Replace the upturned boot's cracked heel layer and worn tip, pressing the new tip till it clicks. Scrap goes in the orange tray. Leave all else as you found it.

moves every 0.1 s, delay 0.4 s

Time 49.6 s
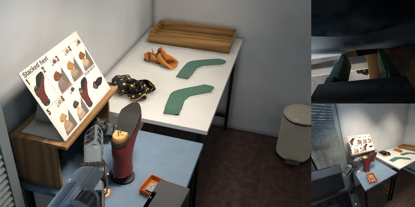C532 R449777643522560577404500527061e446743521

R500498500
R500496499
R499492497
R499490494501500499500
R501488491502498498500
R503488489504496497500
R506491482504495497500
R506496473503495497500
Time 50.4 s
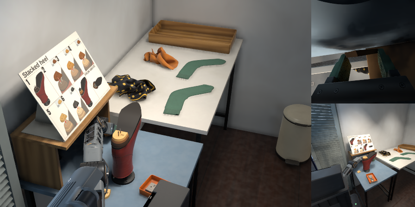C532 R449774642522560577404500527061e446742520

R506498462501500498500
R504499453498504500500
R503499446497506503500
R502499443498507505500
R495500441498507508500
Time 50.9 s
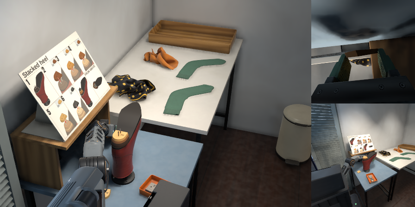C532 R451770632519554582402504521061e448727511

R487501440498505509500
R482501439497504508500
R480500440496502507500
R481499439496497504500
R484498439495494501500
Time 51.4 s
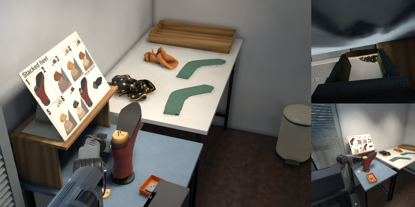C532 R450770601523558578405495531061e449710488

R493499443493501497500
R503499447492511493500
R511496453493519491500
R517493458496525492500
R521493463499528495500
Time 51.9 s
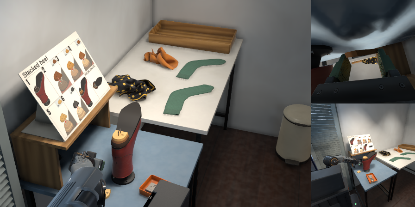C532 R441769568516564575405491529061e452701460

R522493467502528498500
R523496471504529500500
R524500474504529502500
R525502478504529502500
R525503483502529501500
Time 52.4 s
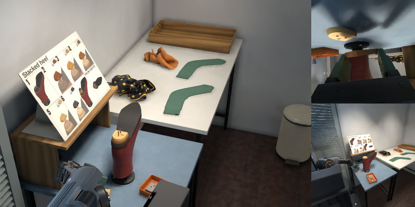C532 R449767544550565557424503565061e457701446

R526505486501530500500
R525505488500529499500
R523505489498528498500
R522506491497527497500
R519509492497522497500
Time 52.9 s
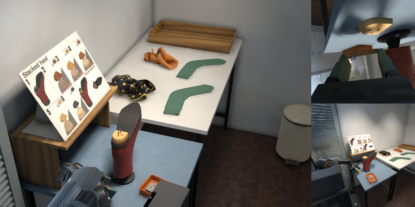C532 R462768531572564528468495594061e457701446

R517512493497517497500
R511512496499509498500
R506511498500503500500
R504509499
R503507500
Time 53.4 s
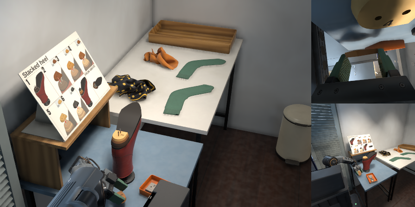C532 R474772526578561489514499599061e452701458

R502505500
hold
R500501500
hold
R500500500
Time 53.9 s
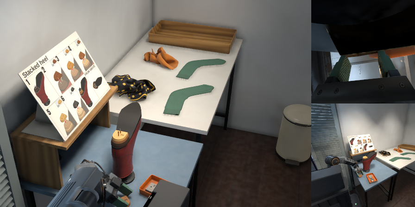C532 R478777525578561485520499598061e452701463

hold
R500500500500500500511
hold
hold
hold
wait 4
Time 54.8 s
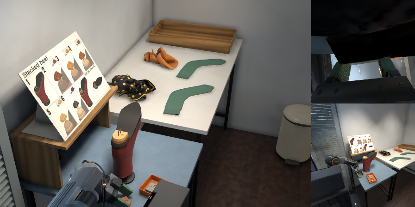C532 R478777525578560485520499598066e452701463

R495494501
R490488502
R489487501503503504500
R490490499506507509500
R493494498510510514500
R495498498513513518500
R497500498514515519500
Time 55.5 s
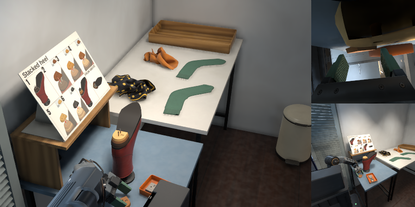C532 R476775525578561485520499598072e452701462

R497500499514515519500
R498499500515516518500
R498498501515517517500
R499497502515517517500
R500496503515518517500
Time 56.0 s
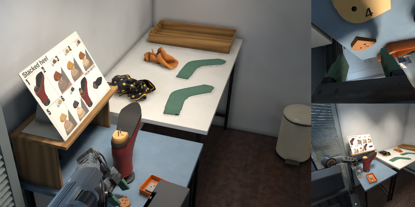C532 R472772524556582486541488591072e454700454

R501496504515518516500
R501496506515518516500
R501496505514519515500
R501497505514519515500
R501499505513517514500
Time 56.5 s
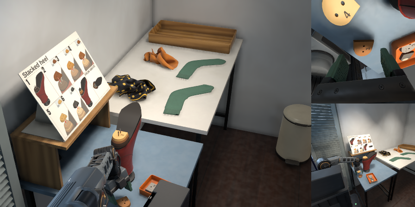C532 R471771525523597500571484568072e453701444

R501501505510515512500
R501505504507511508500
R500508503505507505500
R500506502503504502500
hold
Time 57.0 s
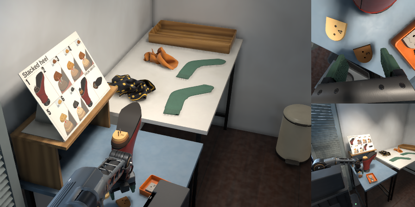C532 R472770528498597523593494536072e450702437

R500500500500500500500
hold
R500501500
R499507500
R498514500
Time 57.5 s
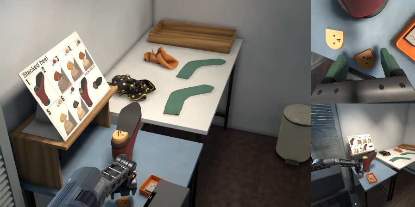C532 R472772529493594532597500523072e449702437

R498516501
R499514501
R500509501
R500505501
hold
hold
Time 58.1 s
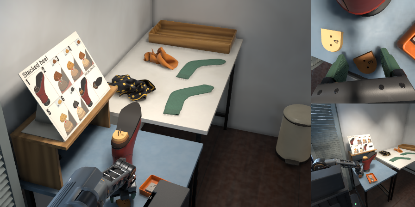C532 R471778530493594532597500523072e450702438

hold
R500500500499499500460
R500500500499499500460
R500500500500500500460
R500500500500500500460
R500500500500500500460
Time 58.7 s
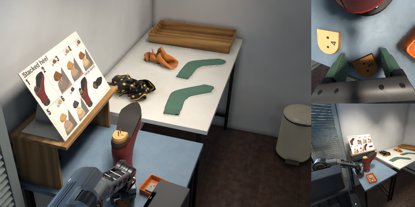C532 R471780530493595532597500523072e450701440

R500500500500500500490
R499501500500500500490
R499501500500500501490
R500501500500500501490
hold
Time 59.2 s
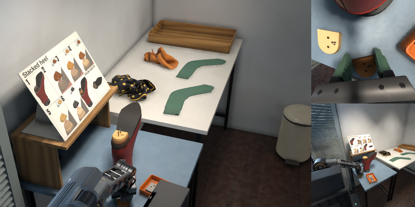C532 R471780530492595531597500524048e450701440

hold
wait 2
R500493499
R500484499
R500471503503502502500
R499461507505504504500
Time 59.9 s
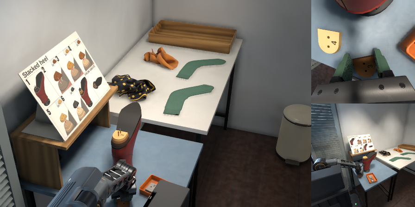C532 R471780530492595531597500524048e450701440

R497450509504503504500
R495442509503502502500
R495439506499500498500
R496438503494499495500
R496442505491501496500
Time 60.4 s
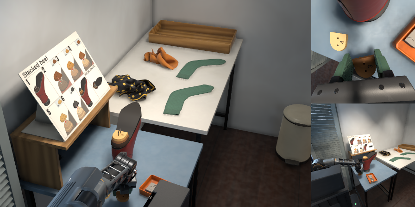C532 R471768531490593535598502521048e449702436

R496447508490504497500
R495453512491507498500
R495457517493510498500
R497461526498513497500
R499464535504516496500
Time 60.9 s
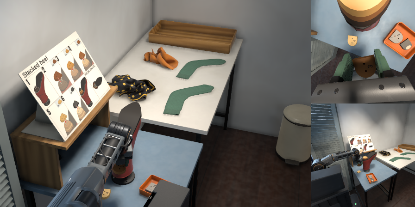C532 R469735534494595530598500519048e451702438

R503473544510519499500
R507484549513521502500
R509498543509521503500
R509509530502519503500
R507515515499514501500
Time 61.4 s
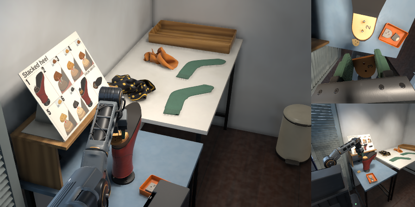C532 R467711545505597524600496497048e455701459

R503516505498509499500
R500510501
hold
hold
hold
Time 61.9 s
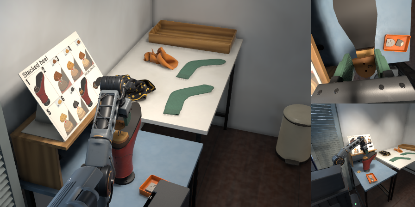C532 R471710563511594531593501463048e456704474

R500501500
R500503500
R500505499
R500506499
R500505500
R500504500
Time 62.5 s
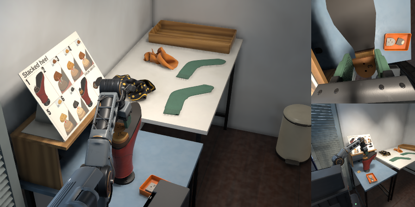C532 R471713563513595530592500460048e456704474

R500504500
R500505500
R500505500
R500505500
R500505500
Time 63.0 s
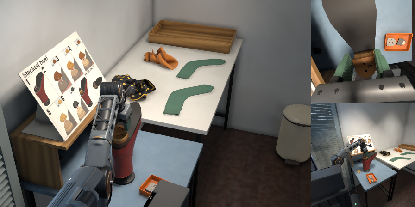C532 R471716563513595530592500460048e456703472

R500505500
R500504500
R500504500
R500504499
hold
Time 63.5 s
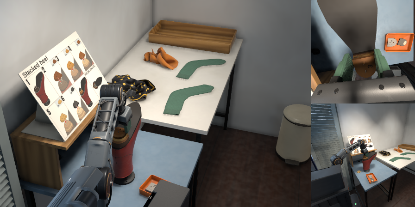C532 R471719563513595530592500460048e456703471

hold
R500501500499500500511
hold
hold
hold
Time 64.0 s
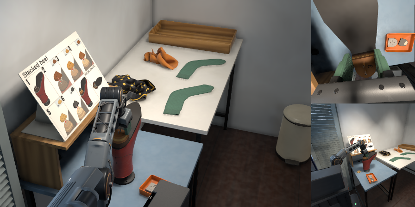C532 R471721563513594530592500460048e456702470

hold
hold
hold
hold
R499490499500500500503
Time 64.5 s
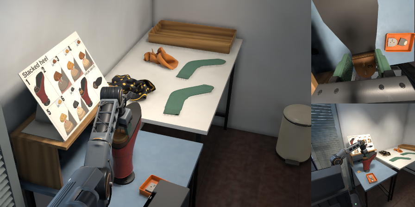C532 R471721563513595529592500460055e456703470

R499481500501500500500
R503480504506501498500
R507482510511503495500
R509480515517505493500
R509479517521505494500
R507481508519506499500
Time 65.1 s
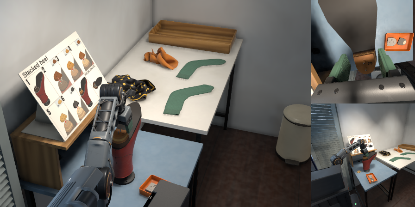C532 R471717563513595530592500460062e456703471

R502487496513507506500
R492497479501504512500
R484506463490499514500
R480512456484492506500
R480518455482485498500
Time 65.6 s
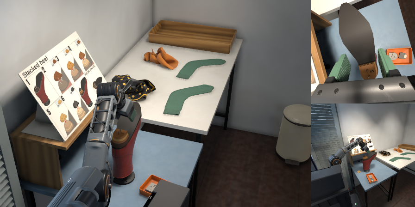C532 R476706569524580554588506452062e455702466

R481529458485484496500
R483539462489485497500
R484547469493488497500
R486552476495491498500
R486556481496491496500
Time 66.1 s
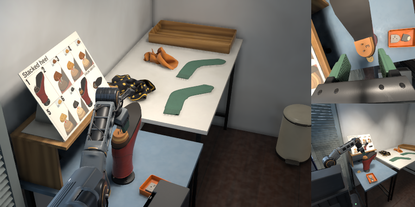C532 R468710551510590542590510457062e454700454

R486558486498490494500
R487558494500489494500
R488556501501490496500
R491552508502493501500
R495542511503497505500
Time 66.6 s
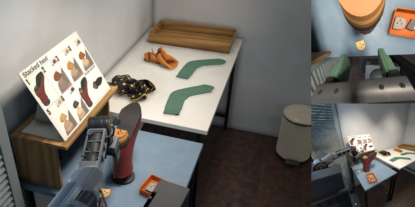C532 R459736536508594532597499477062e454702437

R498532510502499505500
R500522507502500504500
R501511505
hold
R500500500
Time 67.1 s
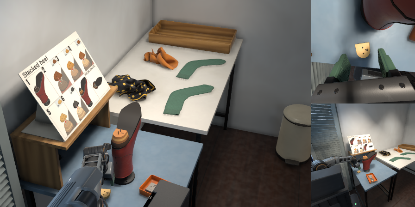C532 R454766537506593536600497492062e455702437

hold
R500501500
R500507501500501500500
R500514502500502500500
R500515503
R500513502500501500500
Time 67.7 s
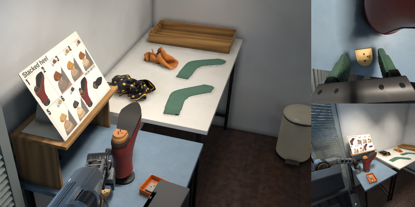C532 R454772539503593537600500492062e454701440

R500509502
R500505501
hold
hold
hold
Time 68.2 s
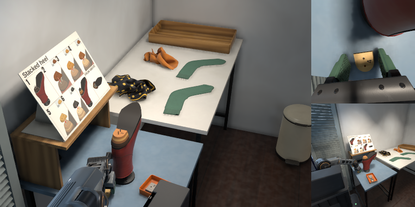C532 R454778540504593537599500490062e454701444

R500500500500500500460
R500500500500500500460
R500500500500500500460
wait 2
R500500500500500500460
R500500500500500500460
R500500500500500500490
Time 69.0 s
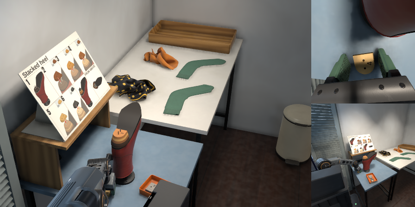C532 R454779541504593537599500490058e454701444

R500500500500500500490
R500500500500500500490
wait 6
R500492499
R499483498
R497473495500501500500
R496465492500502500500
R494454491499503500500
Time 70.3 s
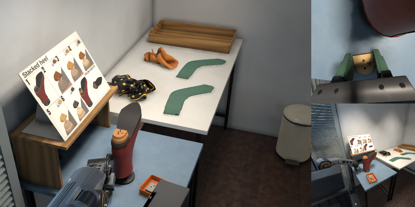C532 R454779540504593537599500490044e454701444

R493446492499505500500
R495442499499506501500
R496441506499507503500
R498441512499508505500
R500442515499508506500
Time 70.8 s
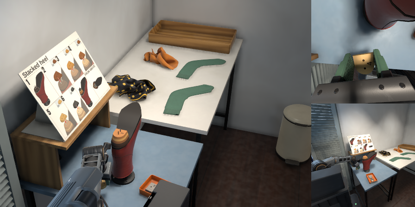C532 R451760537505593537599500486044e455702436

R503449518498507506500
R504456519497505506500
R506463519495503505500
R508469518494501503500
R510475517494500502500
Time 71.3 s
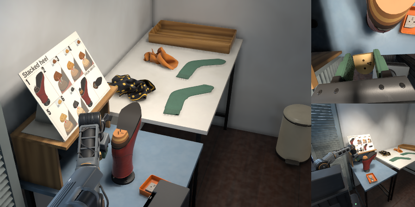C532 R450728541503594535596507472044e455701440

R513481517494500501500
R518487520498500498500
R524494522503501495500
R529502522508503492500
R532511521510504490500
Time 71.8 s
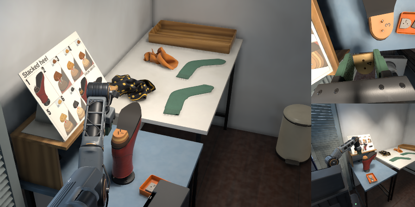C532 R455709549498597525594511468044e454701461

R523515514507503492500
R512515507503502495500
R504509503
R501503501
hold
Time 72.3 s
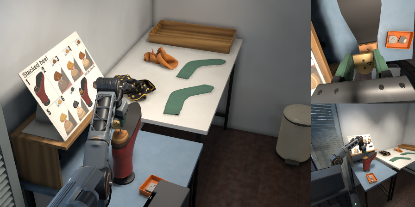C532 R469710560510594533593502464044e456703470

hold
R500501500
R500504500500499499500
R500505499
R500505499
R500505500
R500505500
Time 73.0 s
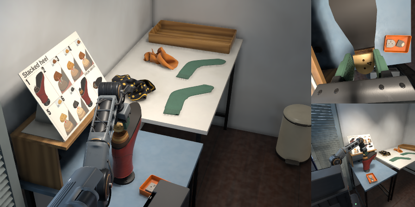C532 R471713561513593534593500463044e456702469

R500505500
R500505500
R500505500
R500504500
R500504500
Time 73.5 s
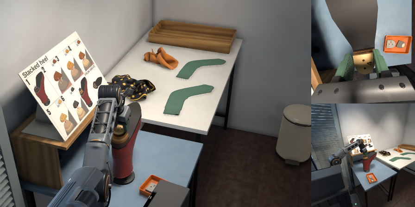C532 R471716561514593535593499464044e455702467

hold
hold
R500501500500500500511
hold
hold
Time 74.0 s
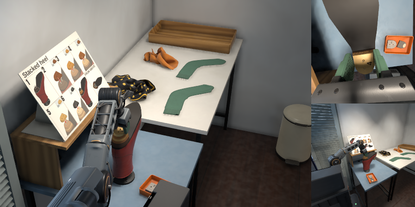C532 R471718561514593535593499464044e455702466

hold
hold
hold
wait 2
R499490499500500500503
R498482497500501501500
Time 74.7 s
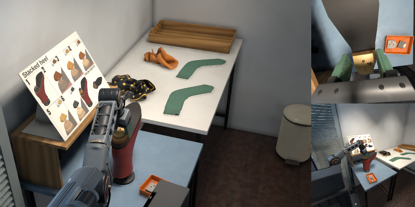C532 R471719561514593535593500464055e455702466

R495480492502503506500
R491482486503505512500
R485485480503508518500
R480491478503509523500
R475501478504508524500
R472512479503507524500
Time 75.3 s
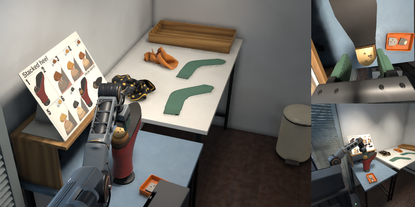C532 R469712559509593536592506461058e455702466

R471525484502506521500
R472535490502505519500
R472542495502506520500
R474545499501507522500
R477546501499509524500
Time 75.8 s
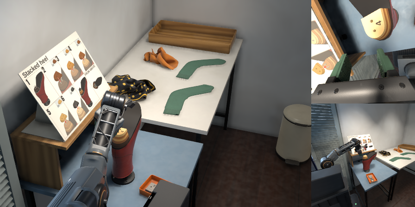C532 R456713547476587543574545450058e454700451

R479544503498511525500
R481543504496511524500
R483542505494512523500
R486541508493514522500
R487539512493517519500
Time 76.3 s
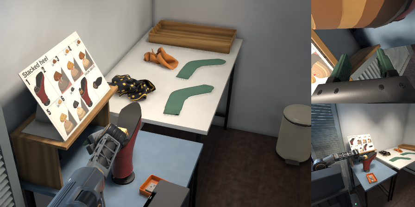C532 R441736546450570550542570443058e452702439

R488536519493520514500
R487532526491521511500
R481524535488518511500
R472515541486514512500
R465509545484509514500
